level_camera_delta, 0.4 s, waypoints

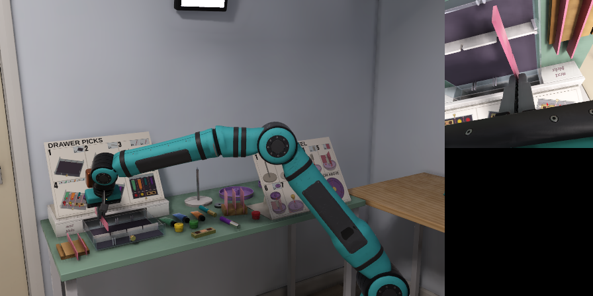R -439 524 1430, -25 86 45, -87 0 -48, 2. Base. Camera 618, 0 20 98, 100 2 0

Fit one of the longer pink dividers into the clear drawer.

R513506512502500500498 B500500500
